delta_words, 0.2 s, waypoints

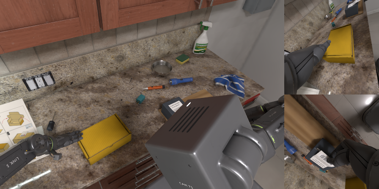R 268 771 587, -51 7 86, 3 100 -6, 0, tips 13 34 104, 14 42 105, 5 37 59, -8 34 53, -18 33 48. L -271 749 365, 15 98 -9, -31 -4 -95, 24, tips 46 -88 62, 22 -119 84, 4 -129 86, -14 -119 85, -33 -102 74. Base. Camera 868, 3 73 69, 100 -4 0

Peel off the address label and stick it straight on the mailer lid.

R right 1 up 16 near 2t501515494i503485494m500500497r500500498l501500498 L right 0 open 1t499500500i500498497m500500500r500498497l500499498 B500500500
